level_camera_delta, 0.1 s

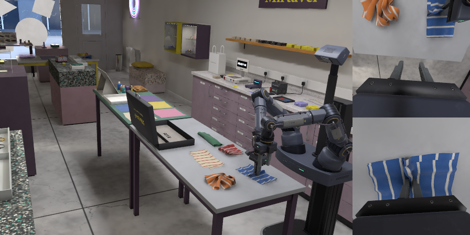R 518 910 1839, 0 100 -1, -53 0 85, 9. L 489 751 1628, 0 100 0, 90 0 43, 42. Base. Camera 1774, 1 30 95, 100 -4 0

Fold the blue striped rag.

R500503501501500500498 L500500500 B500500500
